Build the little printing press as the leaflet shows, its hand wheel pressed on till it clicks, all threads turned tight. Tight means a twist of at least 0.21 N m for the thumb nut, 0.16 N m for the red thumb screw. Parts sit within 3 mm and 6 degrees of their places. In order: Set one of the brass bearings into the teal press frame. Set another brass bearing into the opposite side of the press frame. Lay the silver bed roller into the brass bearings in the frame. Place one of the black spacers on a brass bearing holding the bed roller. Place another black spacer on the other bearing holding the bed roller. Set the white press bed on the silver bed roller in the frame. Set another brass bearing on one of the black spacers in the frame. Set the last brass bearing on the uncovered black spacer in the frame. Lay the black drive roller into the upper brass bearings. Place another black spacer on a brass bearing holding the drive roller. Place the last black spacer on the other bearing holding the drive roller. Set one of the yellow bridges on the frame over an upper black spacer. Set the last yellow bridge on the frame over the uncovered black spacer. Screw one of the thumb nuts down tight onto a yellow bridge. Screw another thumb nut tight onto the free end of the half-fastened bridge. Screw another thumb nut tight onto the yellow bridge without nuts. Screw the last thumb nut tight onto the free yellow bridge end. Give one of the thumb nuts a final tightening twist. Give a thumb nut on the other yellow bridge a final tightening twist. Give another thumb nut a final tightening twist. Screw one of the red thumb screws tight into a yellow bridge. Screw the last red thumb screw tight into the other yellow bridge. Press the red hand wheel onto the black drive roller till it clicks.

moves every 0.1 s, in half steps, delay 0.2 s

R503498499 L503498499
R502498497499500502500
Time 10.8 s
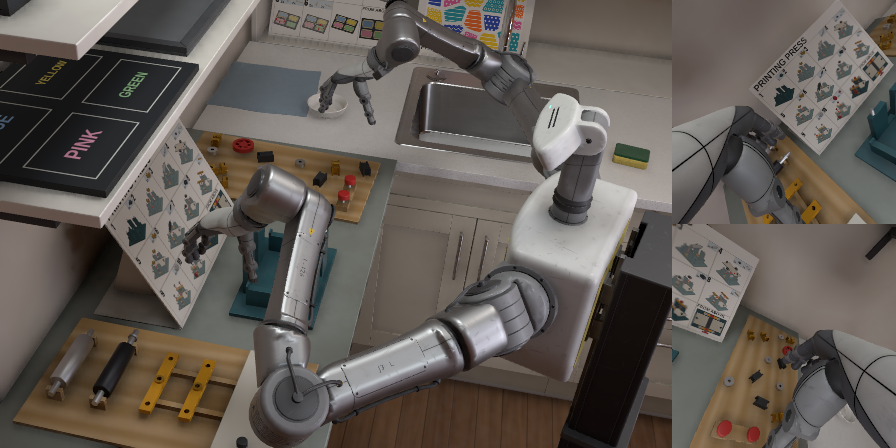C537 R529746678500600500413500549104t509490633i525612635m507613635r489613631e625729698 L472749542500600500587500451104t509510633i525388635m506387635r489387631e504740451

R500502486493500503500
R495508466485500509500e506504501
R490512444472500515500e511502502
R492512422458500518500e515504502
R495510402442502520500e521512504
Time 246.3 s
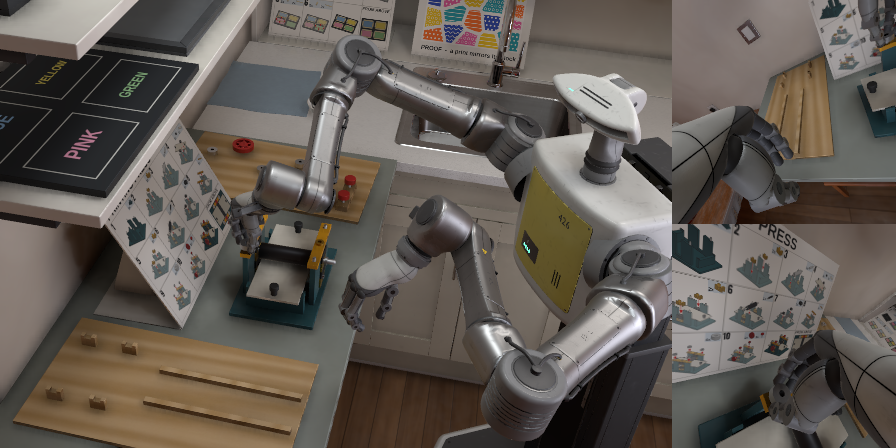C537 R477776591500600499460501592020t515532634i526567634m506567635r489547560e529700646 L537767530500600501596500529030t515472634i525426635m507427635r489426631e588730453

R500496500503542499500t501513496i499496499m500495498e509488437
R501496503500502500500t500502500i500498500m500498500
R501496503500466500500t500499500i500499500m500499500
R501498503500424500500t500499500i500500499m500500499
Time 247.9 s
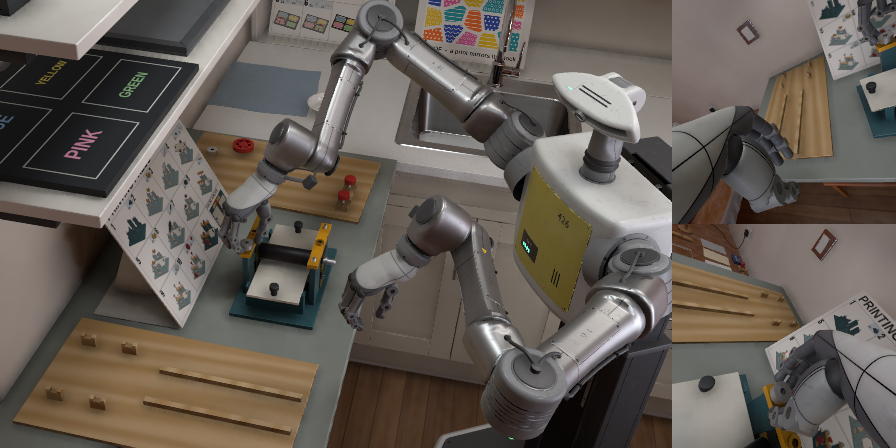C537 R478776592500600502420501440031t515527634i526574635m506574635r489544569e542693676 L537766531500600501596500529030t515472634i525426635m507427635r489426631e588730453

R501496498498434499500e477566518
R503498499499426497500e465598518
R502498501499416497500e460604501
R503498502499406497500t500502500i500497500m500497500
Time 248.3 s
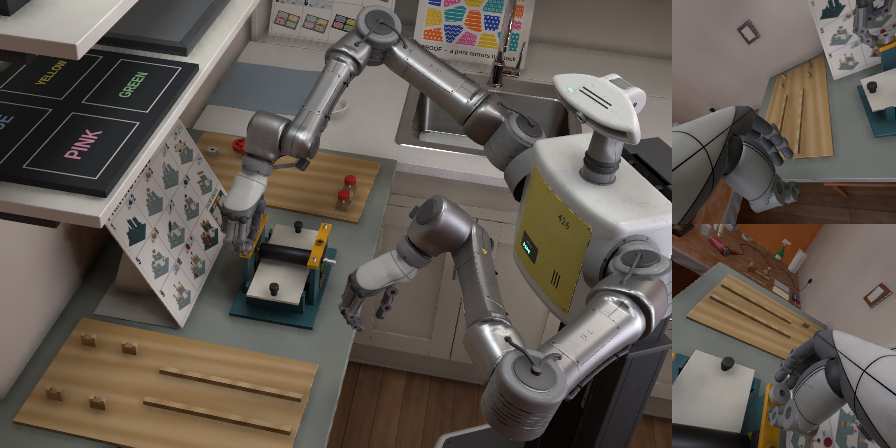C537 R477776591499600501459501409032t515527634i526574635m506575635r489544571e542697678 L537766530500600501596500529030t515472634i525426635m507427635r489426631e588730453

R503498499499394497500t501505500i500495500m500495500
R503498495499398497500i500495500m500495500e447552412
R505500496499424497500t501504500i499500500m501496500
R506498499501462498500t500501499i499498499m500499499
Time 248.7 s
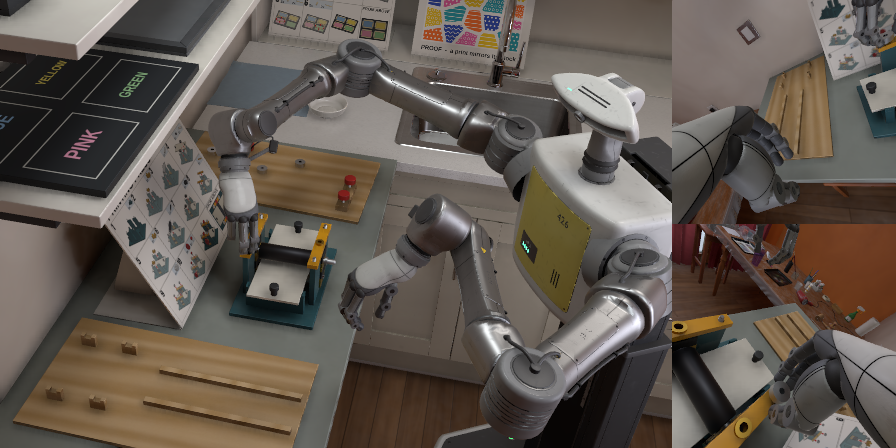C537 R477776592499600501520501402027t515529634i526573636m506572636r489544571e533715674 L537766531500600500596500529030t515472634i525426635m507427635r489426631e588730453

R506498501502500497500t500508498i499495499m500497498r500500499
R506498501502538497500t501516495i499490498m500493497r500500497
R503498502503580499500t501519495i499491498m500491497e532470558
R503498502502604501500t502520493i499491497m500491496r500500497
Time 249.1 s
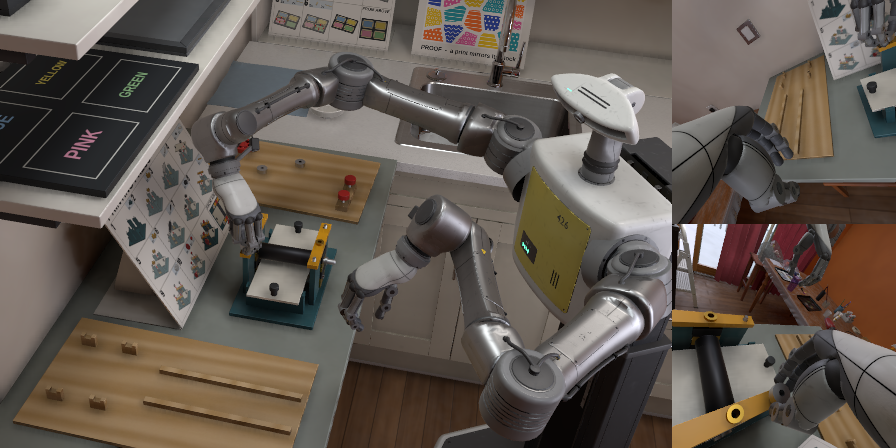C537 R477776591500600500546500411021t516532634i525570635m507569635r489544570e529719666 L537767531500600501596500529030t515472634i525426635m507427635r489426631e588730453

R503498502501604503500t501519494r500500497
R504498500499596502500t501518494r500500497e537438531
R503498499499588502500t501518494i498490497r500500497
R503498499499580502500t501518494r500501497
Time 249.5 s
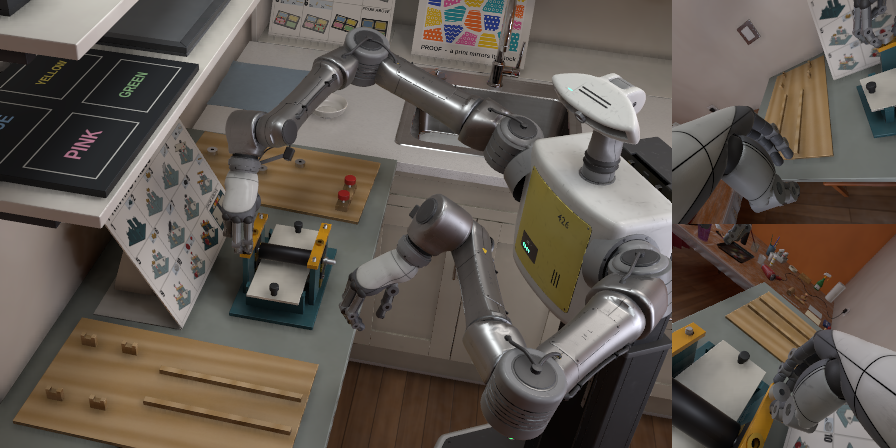C537 R477776592500600502478502402019t516534633i526569635m507568634r489544566e537710679 L537766531500600501596500529030t515472634i525426635m507427635r489426631e589730453

R506498499499576502500t501518494m499492497r500501497
R506498499499580502500t501518494e494510499
R504498498501592503500t501518494r500501498
R503498499501602503500t501518494
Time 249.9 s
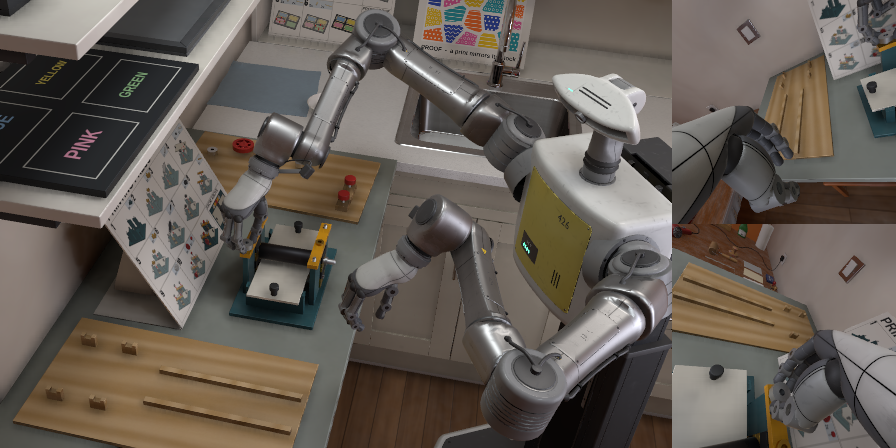C537 R477776592501600501427501432019t516534633i526569635m506568634r489545562e542701681 L537766531500600501596500529030t515472634i525426635m507427635r489426631e588730453

R501498498501612503500t501518494r500502499e465494431
R501498498502618501500t501518494
R501498498504620500500t501519494e458486386
R499498497504620500500t501519494m500494498
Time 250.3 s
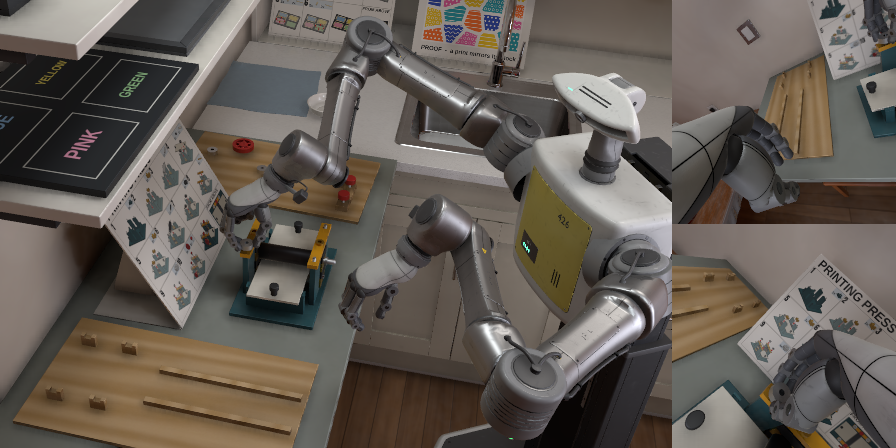C537 R478776591501600499400501503019t516533633i526569635m506567634r489546560e537702675 L537766531500600501596500529030t515472634i525426635m507427635r489426631e588730453

R500498500504622500500t501519494e469496377
R500498500503622499500t501519494i499492498
R502498501504620498500t501518494i499493498m501495498e486492376
R502498501504612498500t501517495e504470370
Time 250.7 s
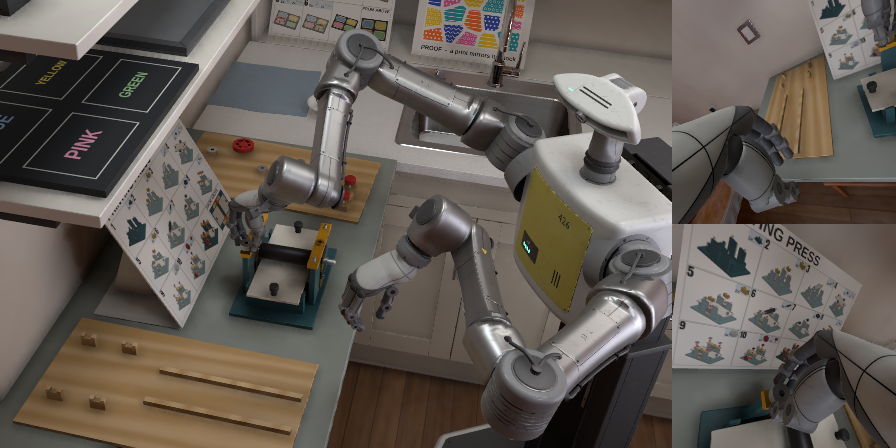C537 R477776591500600499440501580019t516533634i525568635m506567634r489547560e530700652 L537767530500600501596500529030t515472634i525426635m507427635r489426631e588730453

R502498501503582499500t501516495m500496499e509472392
R500496500503546499500t500511497i499496499m500497499e508488434
R502496501501506498500t500503499i500498499m500499499
R501498503500482500500t500499500i500499500m500499499
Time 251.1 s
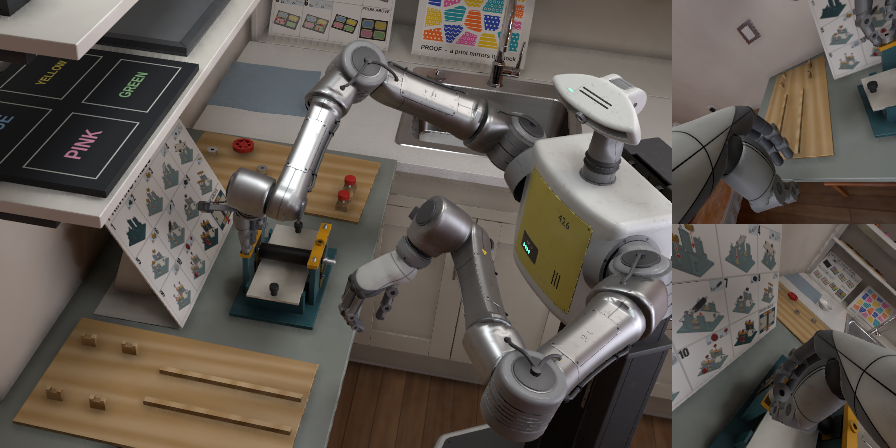C537 R477776591500600500505500600019t516533634i526569635m506568635r489547560e530695630 L537767530500600501596500529030t515472634i525426635m507427635r489426631e588730453

R501498503500482500500t500499500i500500499m500500499
Rt500499500i500501500
R503498499i500502500m500501500
Rt500498499i500504500m500503500
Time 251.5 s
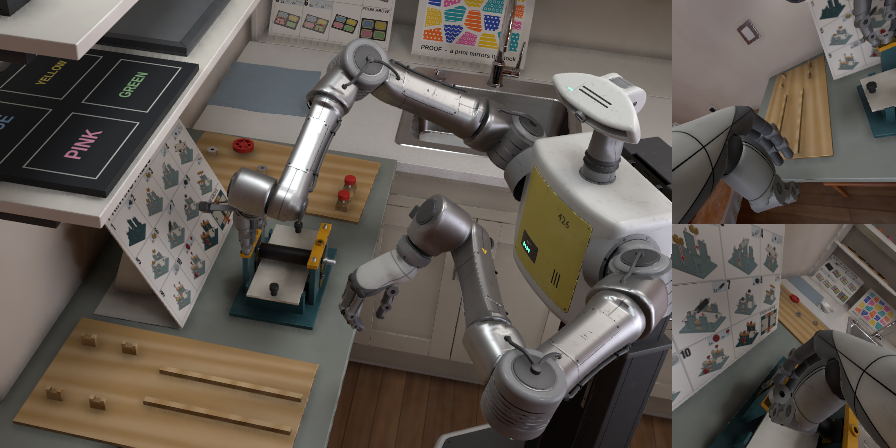C537 R477776591500600500498500600023t515530634i526569635m506569634r489547560e531693628 L537766531500600501596500529030t515472634i525426635m507427635r489426631e588730453

Rt500497500m500503500
R503498502500488500500i500502500m500503500
R502498501500446500500r500499503e506486528
R503498499500404500500i500501501m500502501r500498506
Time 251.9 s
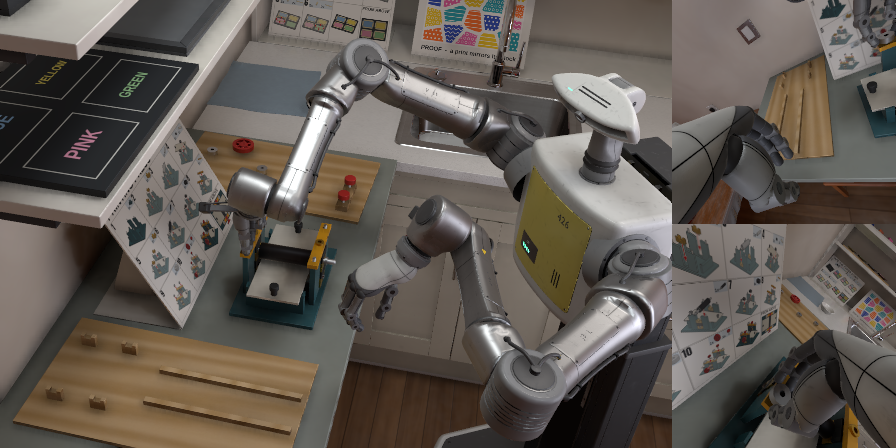C537 R477776591500600500497500600028t515528634i526573635m506572634r489547560e531693628 L537767530500600501596500529030t515472634i525426635m507427635r489426631e588730453

R506498501500384500500r500497507
R507498504498378499500r500498506e518490603
R505500503498378499500i500501500r500499504e521500613
R504500500497378501500r500500503
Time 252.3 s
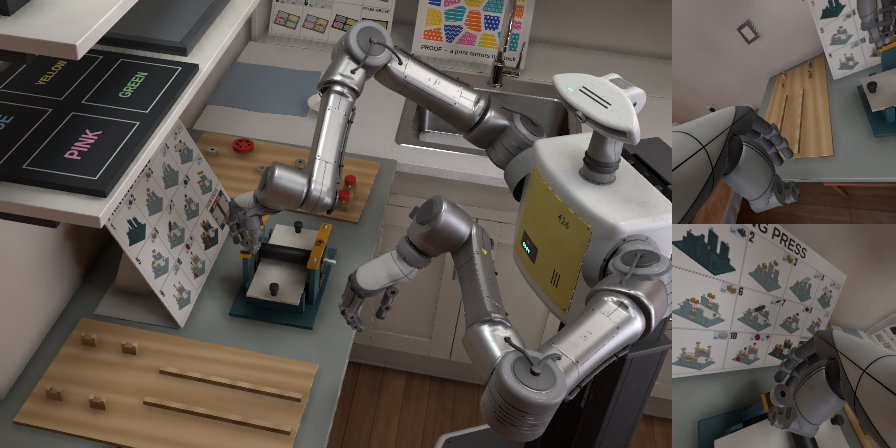C537 R477776591500600501434499575031t515527634i526574636m506574635r489544567e533689641 L537766530500600501596500529030t515472634i525426635m507427635r489426631e588730453

R503500502496380500500e524524616
R505500503497382498500
R505498503497390501500e525520577
R502498504497398501500
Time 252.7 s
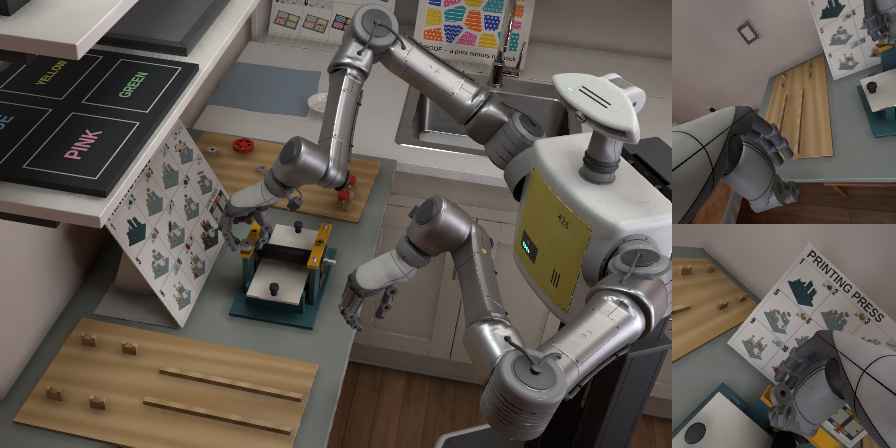C537 R478776591501600501400501495031t515527634i526575636m506574635r489544571e538690665 L537766531500600501596500529030t515472634i525426635m507427635r489426631e588730453

R501496503497410498500
R500496500497424498500
R498496499497434501500e492520505
R499496497497436501500e478562517
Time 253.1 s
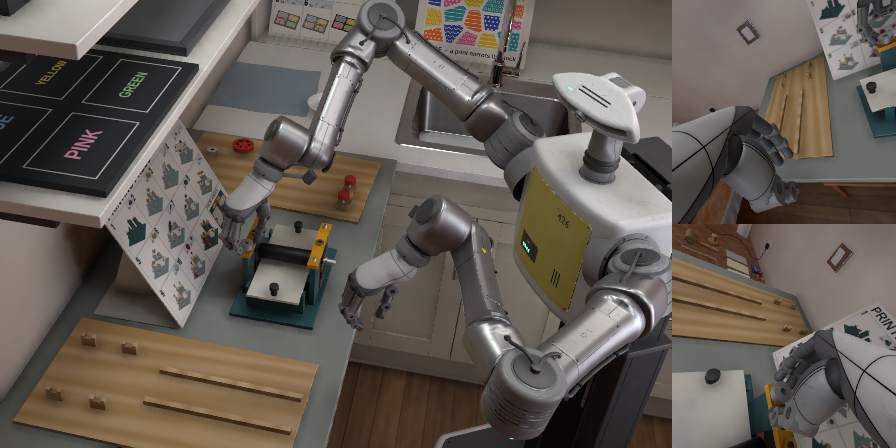C537 R478776592501600502423502436031t515527634i526575636m506574635r489544571e543692676 L537766531500600501596500529030t515472634i525426635m507427635r489426631e588730453

R502498501498428499500e468592520
R503498502499416497500
R503498502499408497500t500502500i500497500m501498500
R504498498499394497500t501504500i500494500m501495500
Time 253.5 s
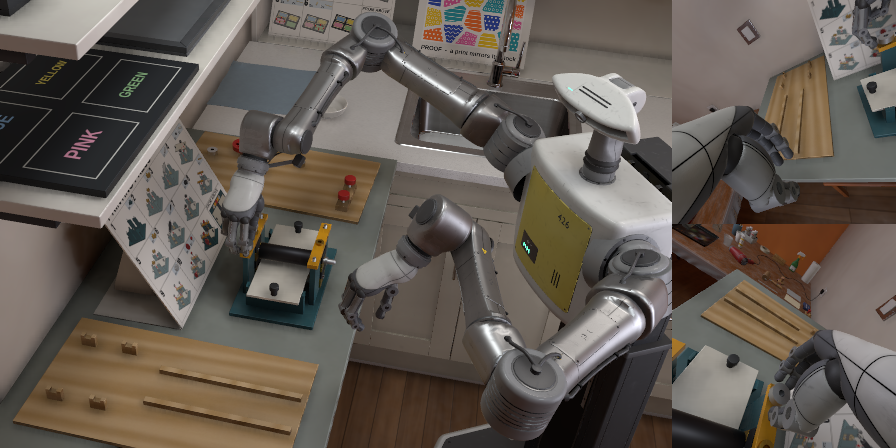C537 R477776592499600501472501404031t515527634i526575636m506574635r489544571e540702679 L537766531500600501596500529030t515472634i525426635m507427635r489426631e588730453

R503498495499394497500m500495500e446558414
R503498495499422497500t501503501i499500500m500501500
R504498498501458498500t500503501m500502500
R506498501501496498500t500504499i499495499m500496499
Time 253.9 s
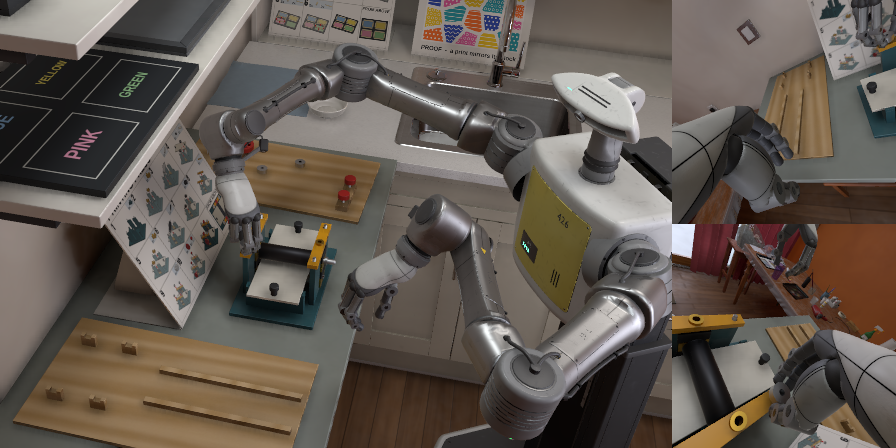C537 R477776591499600499543500410024t515531634i526570636m507570635r489544571e531716670 L537767531500600501596500529030t515472634i525426635m507427635r489426631e588730453

R506498501503534499500t501513496i499490498m500490498r500500497
R504500500503578499500t502520493i499487497m499488496e529466551
R503498502502604501500t501518494i499490497m499492497r500500497
R505498503500600500500t501517494i499490497r500500497
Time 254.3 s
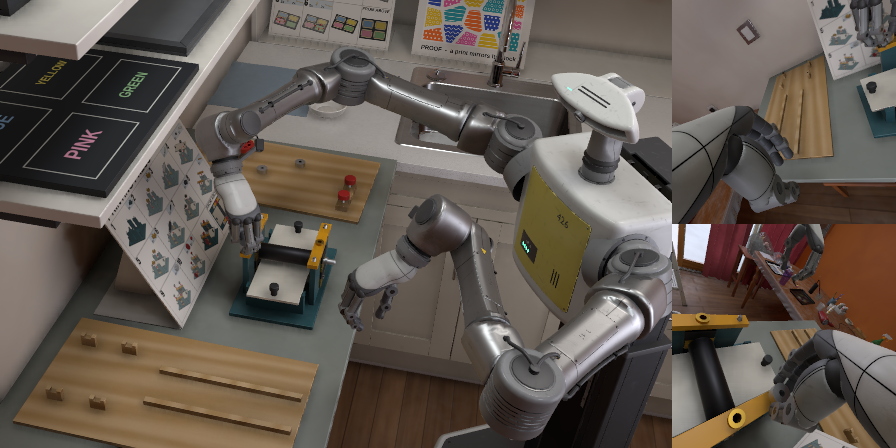C537 R477776591500600500536501407020t516532634i525568635m507567635r489544569e530717668 L537767531500600501596500529030t515472634i525426635m507427635r489426631e588730453

R504498500499590502500t501515496m500494498r500500497
R503498499499584502500t501513496i498491497r500500497e528432504
R504498500499578502500t501513497i498491498r500501497
R507498500499572502500t501512497i498492498m500496499r500501497
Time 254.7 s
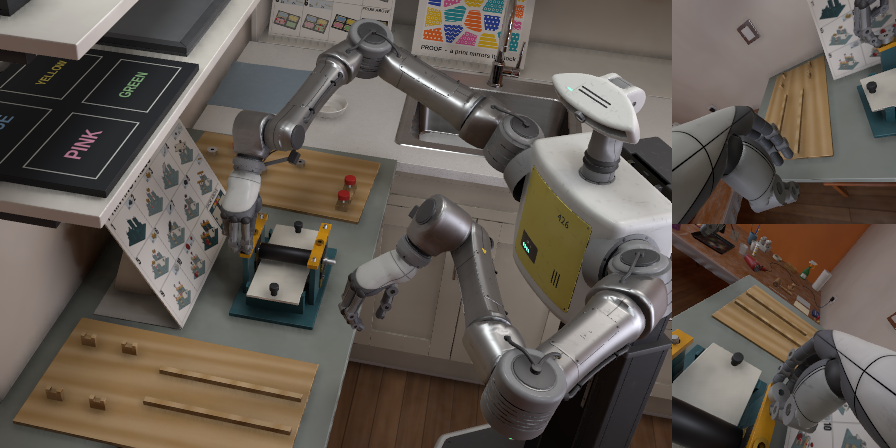C537 R477776591501600501466501406019t516533634i526568635m506567635r489544565e538705679 L537766531500600501596500529030t515472634i525426635m507427635r489426631e589730453

R506500499501572503500t501511497i499492498r500501497e499512506
R506500499502588501500t500509498i499493498m500497499r500501498e481548504
R506500499499606502500t500506498i499495498m500498499
R504500498501616503500t500505499i499495499r500501500
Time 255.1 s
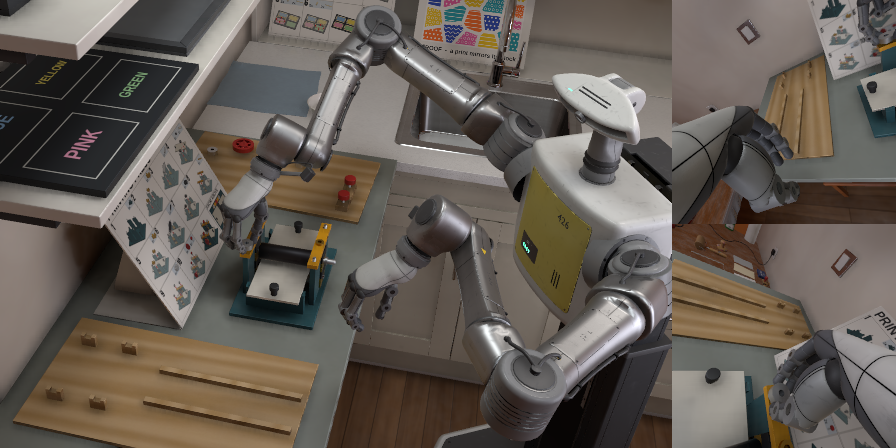C537 R477776591501600501427501432019t516532634i526568636m506567635r489545562e542698680 L537767530500600501596500529030t515472634i525426635m507427635r489426631e588730453

R504500498501620503500t500504499m500498499r500500501e459490411
R502498497503620502500t500508498i499494499m500497499
R502498497503620502500t501509498
R502498497504622500500t501508498r500501499e469488372
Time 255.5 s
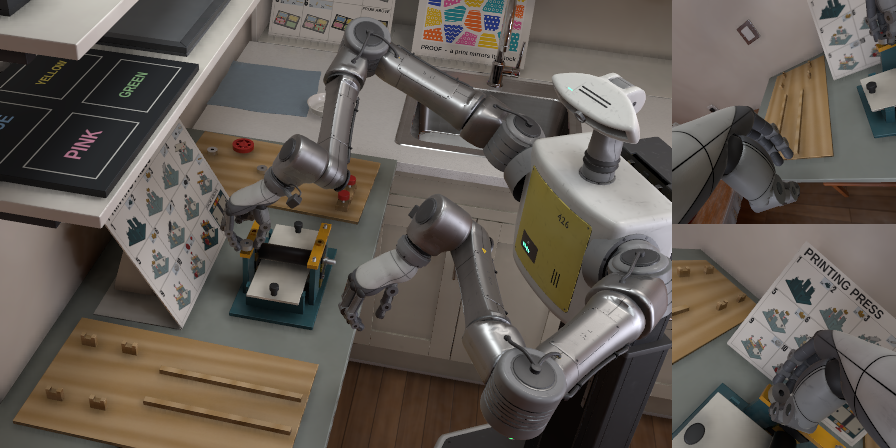C537 R477776592501600499402501518020t515531634i526568636m507567635r489546562e536701671 L537766531500600501596500529030t515472634i525426635m507427635r489426631e588730453

R501498498504622500500t501507498m500498499e476488369
R502498497504622500500i499496499m500499500e481502377
R502498497504618500500e495488372
R501498498503592499500t501509498e507478387
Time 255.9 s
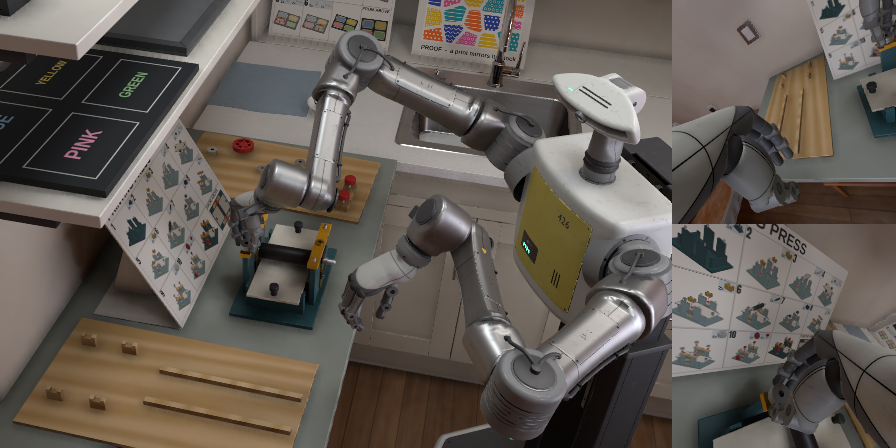C537 R477776591501600499443501582020t515531634i526567636m507566635r489546561e530698648 L537766531500600501596500529030t515472634i525426635m507427635r489426631e588730453

R501496498502558501500t501508498m500498499e510484421
R502496501502518501500t500503499i499498499m500499499
R501496503502484501500t500499500i500499500m500499500
R501496503502440501500t500498500i500499500m500500499
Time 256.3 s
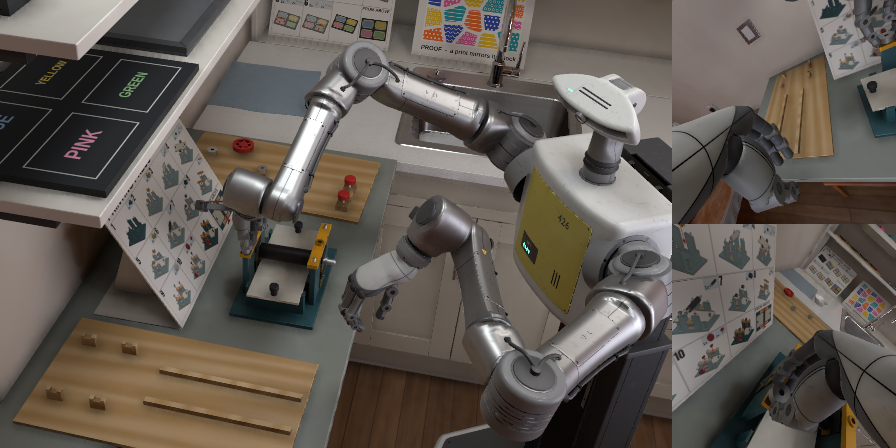C537 R477777591501600499508501600020t516532634i526569636m507568635r489547561e531694628 L537767530500600501596500529030t515472634i525426635m507427635r489426631e588730453

R500496500500404500500i500500499m500501500e512474557
R503498499499386502500t500499500i500501500m500501500
R504498500499380502500t500497500i500503500m500502500
R506500501498380499500t499496500i500504500m500504499e518498610
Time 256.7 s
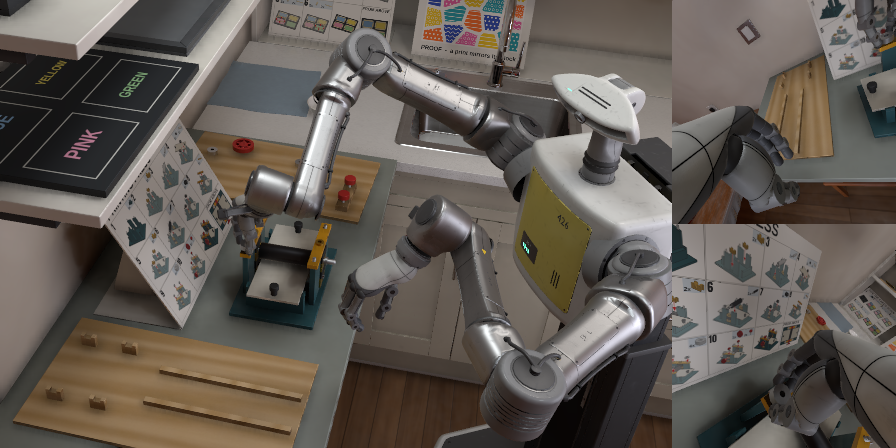C537 R477776591501600501457500590023t515530634i526569636m506570635r489547561e533690634 L537766530500600501596500529030t515472634i525426635m507427635r489426631e588730453

R503500502498380499500
R502500504496380500500t500499500m500502500e525520618
R502500504496382500500t500501500i500502500m500501501r500499503
R504498505496388500500i500502500r500499505e526524587
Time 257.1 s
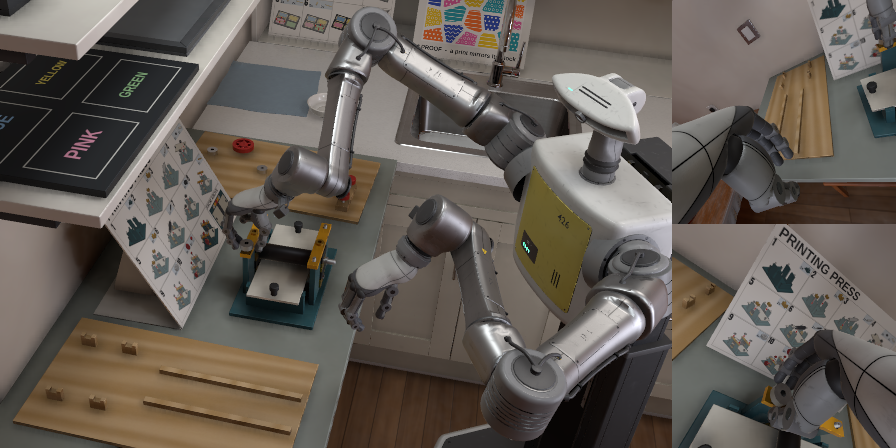C537 R478776591501600502403500523031t515526634i526573636m507573635r489547561e536689656 L537766530500600501596500529030t515472634i525426635m507427635r489426631e588730453

R501498506496398500500m500501500r500499506
R500498504496408500500r500499506
R499496502496422500500r500498505
R497496501497434501500e495506497
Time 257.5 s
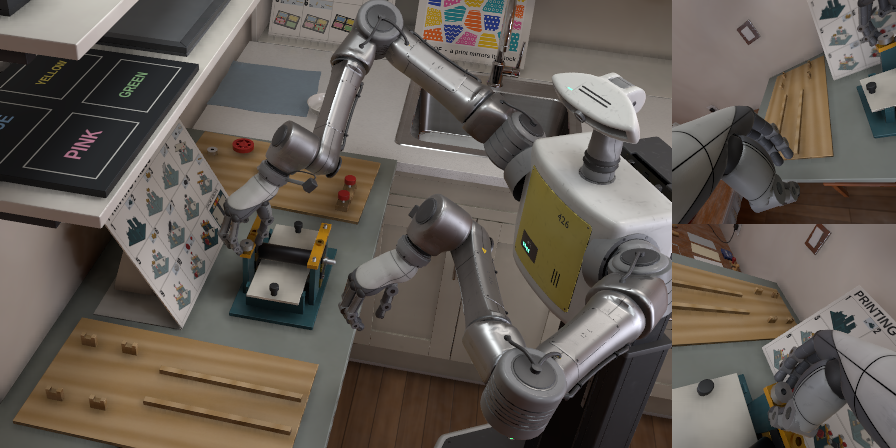C537 R478777591500600502416501445031t515527634i526575636m506574635r489545567e542692675 L537766531500600501596500529030t515472634i525426635m507427635r489426631e588730453

R498496499498438499500e483542508
R500498500501430498500r500500501e469584519
R502500501501418498500
R502498504499412497500i500498500m500499500
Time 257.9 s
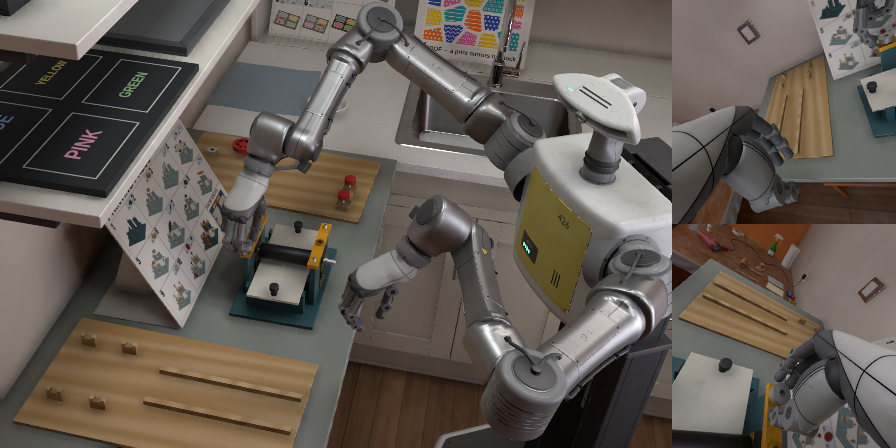C537 R477776591500600501454501411032t515527634i526575636m506575635r489543571e542695678 L537766530500600501596500529030t515472634i525426635m507427635r489426631e588730453

R504496498498400496500t501504500i500494500m500496500
R504498498499390497500m500495500
R505500496499410497500i499495499m500495500e453546416
R505500496500446496500t500503500i499499499m500501500
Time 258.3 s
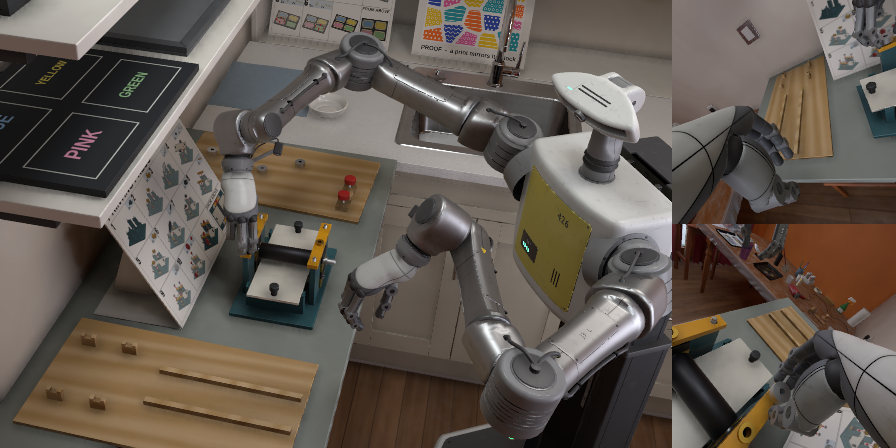C537 R477776592499600500522500402027t515529634i526572636m506572635r489543571e534712675 L537766531500600501596500529030t515472634i525426635m507427635r489426631e588730453

R506496499502488497500t500501500i499498500m500499500
R504496500503522499500t501510497i499494498m500495498r500500498
R503498502503564499500t502519494i499490497m500491496r500500497e523478545
R503498502502598501500t502521493i499489497m500490496r500500497
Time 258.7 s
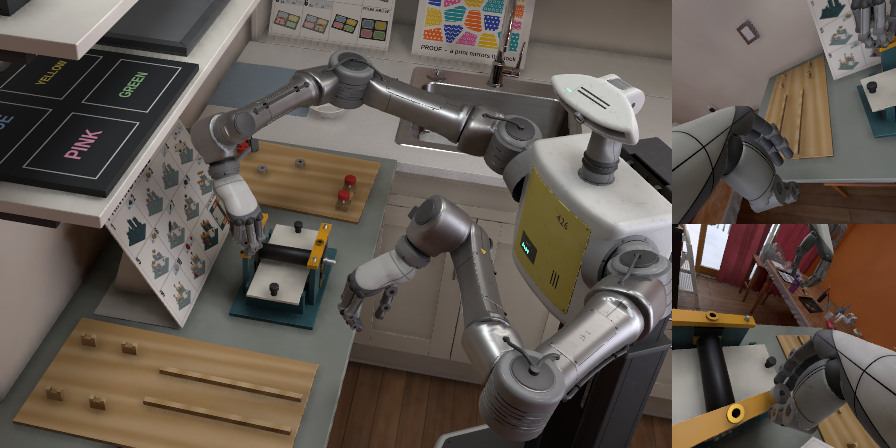C537 R477776591500600500549500413023t515530634i525569635m506570635r489543571e529717666 L537767531500600501596500529030t515472634i525426635m507427635r489426631e588730453

R503498502500604500500t501520494r500500497e544446558
R503498502499594502500t501519494i498489497r500500497
R502498501501586503500t501519494r500500497e532434513
R503498499501578503500t501519494r500500497e525432494
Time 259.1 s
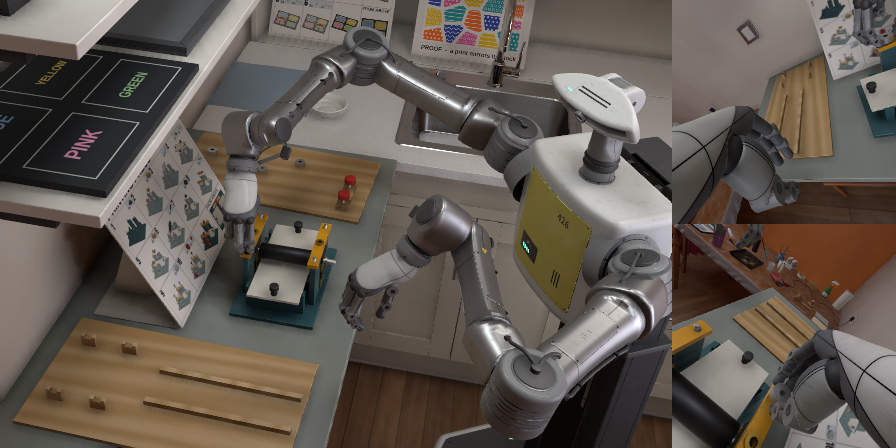C537 R477776591501600501486501401019t516533633i526567635m507569635r489544567e536709677 L537766531500600501596500529030t515472634i525426635m507427635r489426631e589730453

R504498500499572502500t501518494i498490497r500501497
R504498500499572502500t501518494m499492497r500501497e503498502
R504500500499582502500t501517495i498491497e488542511
R504500500501600503500t501516495r500501498
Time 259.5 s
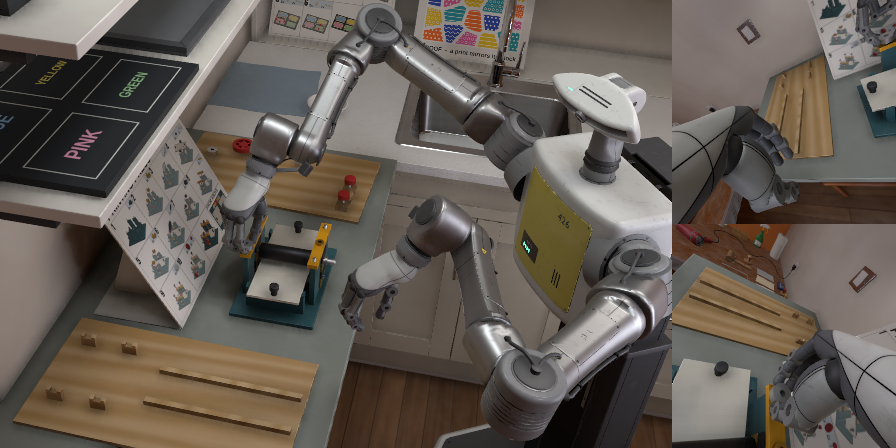C537 R477776591501600501435501424019t516533633i526567635m507569635r489544563e542696679 L537767530500600501596500529030t515472634i525426635m507427635r489426631e588730453

R503498499502614501500t501515495
R501498498502620501500t501515496r500501499
R501498498503622502500t501515495r499501499
R502498501503622502500t501516495e460488383
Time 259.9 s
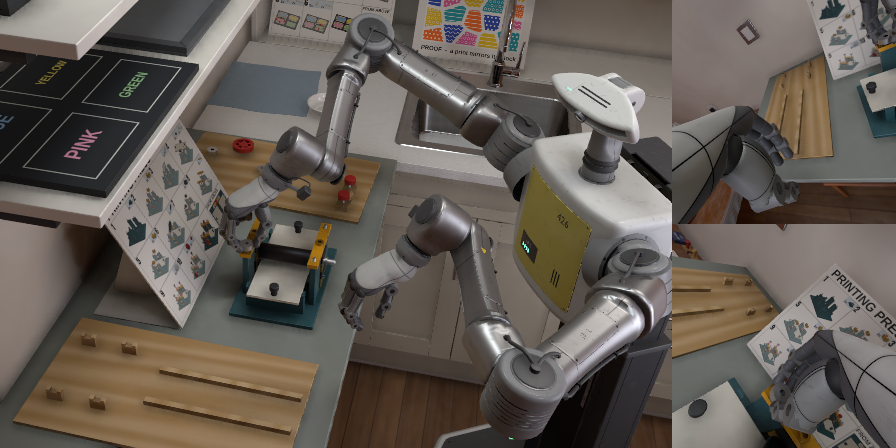C537 R478776591502600499401501489019t516533633i525568635m506569635r489545561e539701676 L537766531500600501596500529030t515472634i525426635m507427635r489426631e588730453

R502498501503622502500t501517495e467486375
R502498501504622500500t501517495e475488371
R502498501504622500500t501518494
R504498500506620499500t501518494e486506380
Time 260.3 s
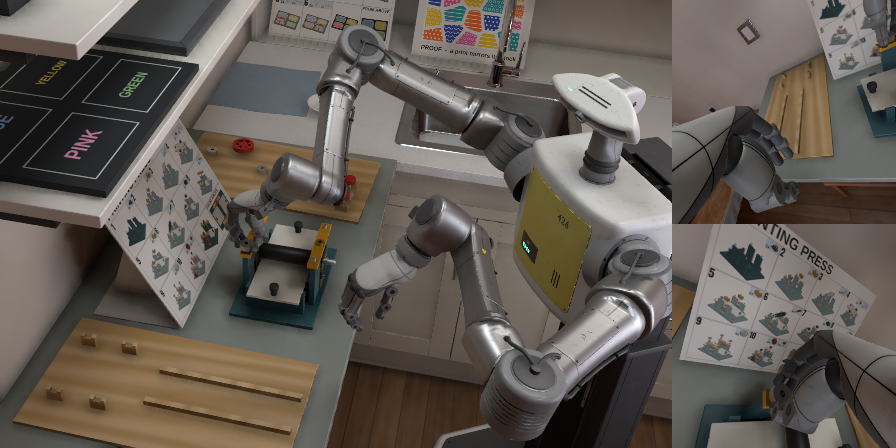C537 R477777591500600498429501571019t516532634i525567635m506568634r488546560e531699655 L537767530500600501596500529030t515472634i525426635m507427635r489426631e588730453

R504498500504602498500t501518494e499490388
R504496500503568499500t501518494e506484412
R504496500t500509498i499495499m500496499
R503496502502492501500t500499500i500499500m500499500
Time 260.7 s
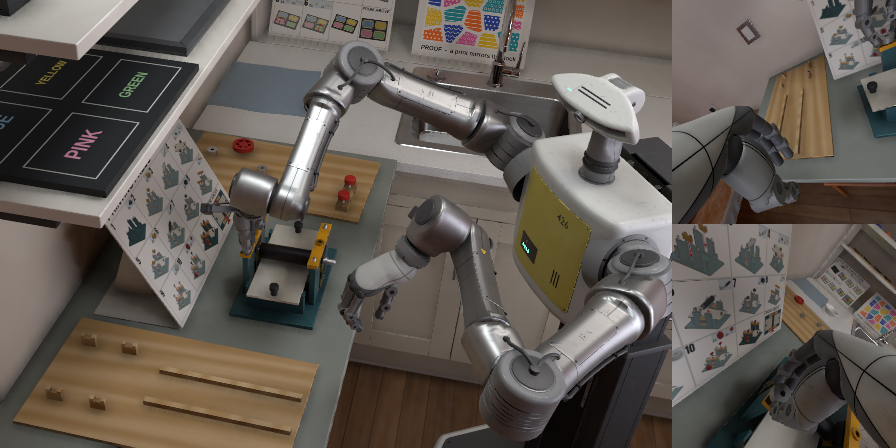C537 R477777591501600499501501600019t516533633i525567635m506568634r488546560e530697633 L537767530500600501596500529030t515472634i525426635m507427635r489426631e588730453

R503496502502478501500i500500499m500500499
R504498500t500499500i500501500m500501500
Rm500501500
Rt500499500i500501500m500502500
